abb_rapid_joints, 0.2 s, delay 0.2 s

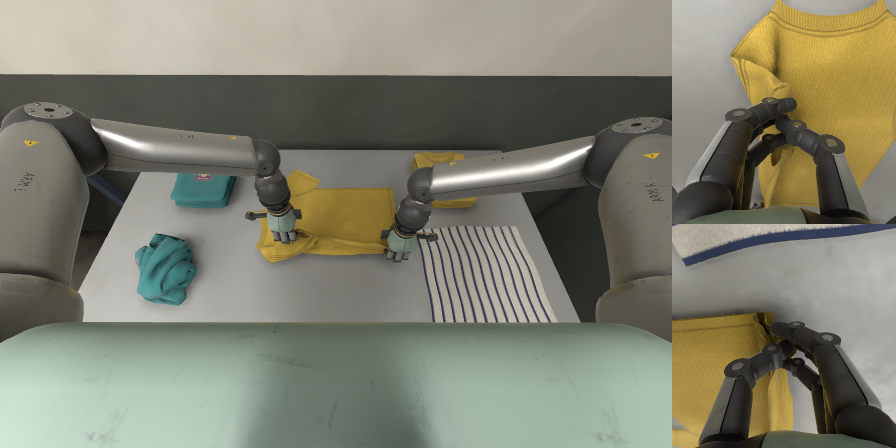R joints 83 34 -122 106 -57 -15 -20, 428 -182 835, 0 0 -100, -100 2 0, 0, tips 0 2 140, 23 -5 142, 0 15 149, -23 -4 142. L joints 85 30 -115 100 -64 -10 -21, 472 149 871, 0 0 -100, 100 -1 0, 0, tips 0 -1 140, 23 4 141, 0 -15 148, -23 3 142. Torso joints 840. Base. Head 0 60. Camera 122 0 1549, 49 0 -87, 0 -100 0
T_ROB_R: MoveAbsJ [83.1,34.4,-121.9,106.1,-56.8,-15.1,-20.2], vmax, fine, tool0;
T_ROB_R: g_MoveTo 0.0;
T_ROB_R: Set_thumb [0.0,1.7,140.3];
T_ROB_R: Set_index [23.0,-5.1,141.6];
T_ROB_R: Set_middle [0.0,15.4,149.3];
T_ROB_R: Set_ring [-23.0,-4.4,142.0];
T_ROB_L: MoveAbsJ [84.5,29.7,-115.1,100.3,-63.5,-9.6,-21.0], vmax, fine, tool0;
T_ROB_L: g_MoveTo 0.0;
T_ROB_L: Set_thumb [0.0,-0.6,140.3];
T_ROB_L: Set_index [23.0,4.0,141.5];
T_ROB_L: Set_middle [0.0,-14.7,148.4];
T_ROB_L: Set_ring [-23.0,3.3,141.6];
Set_torso [840.0];
Set_base [0.0,0.0,0.0];
Set_head [0.0,60.2];

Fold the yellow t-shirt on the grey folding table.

T_ROB_R: MoveAbsJ [82.6,34.0,-121.8,104.9,-56.5,-14.8,-20.3], vmax, fine, tool0;
T_ROB_R: Set_thumb [0.0,13.8,132.3];
T_ROB_R: Set_index [23.0,-4.5,140.8];
T_ROB_R: Set_middle [0.0,-7.6,140.1];
T_ROB_R: Set_ring [-23.0,-4.8,140.6];
T_ROB_L: MoveAbsJ [83.0,27.5,-115.2,94.1,-61.7,-8.1,-25.0], vmax, fine, tool0;
T_ROB_L: Set_thumb [0.0,-13.4,132.3];
T_ROB_L: Set_index [23.0,4.1,141.5];
T_ROB_L: Set_middle [0.0,4.6,140.7];
T_ROB_L: Set_ring [-23.0,4.4,141.0];
Set_base [0.1,0.0,0.0];
Set_head [0.1,60.0];
